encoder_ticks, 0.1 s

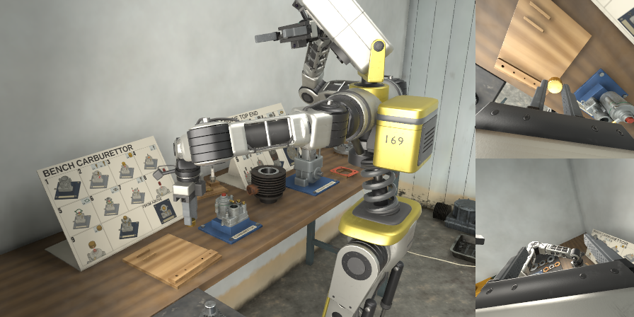R joints 83 11 -30 127 -112 71 44, 294 83 1421, 26 96 -7, 95 -27 -15, 110. L joints 94 69 -112 107 -94 72 59, 402 337 934, 0 0 -100, 35 -94 0, 29. Torso joints 479. Base. Camera -371 1106 1482, 58 -75 -33, -79 -61 -2
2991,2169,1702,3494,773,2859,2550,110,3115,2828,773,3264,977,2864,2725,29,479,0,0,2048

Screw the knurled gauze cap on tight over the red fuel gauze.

2993,2168,1703,3491,775,2860,2550,110,3175,2777,775,3295,1014,2908,3027,0,478,0,0,2048
